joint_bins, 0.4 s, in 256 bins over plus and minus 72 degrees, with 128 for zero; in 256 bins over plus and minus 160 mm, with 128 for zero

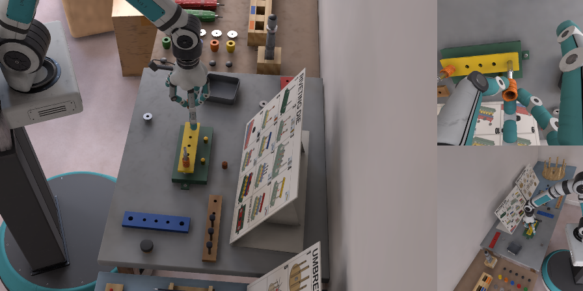R joints 21 14 124 0 43 -28, 455 -153 164, 0 0 -100, 99 12 0, 14, tips 0 -16 146, 90 -30 145, 9 12 146, -9 12 146, -89 -29 145. Torso joints 686. Base. Camera 191 -1216 1346, 19 59 -79, 95 -31 0

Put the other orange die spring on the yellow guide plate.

128 132 129 128 123 128 0 128 128 128 128 128 128 128 128 128 128 128 128 128 128 128 128 128 128 128
